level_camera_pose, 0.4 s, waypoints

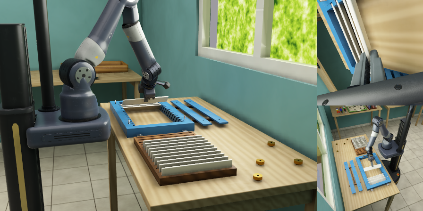R -65 374 1627, -14 72 68, 19 69 -70, 5. Base. Camera 448, 0 24 97, 100 0 0
R484594657486572568519569430005 B500500500

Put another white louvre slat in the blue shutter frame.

R482598664486571569519570431000
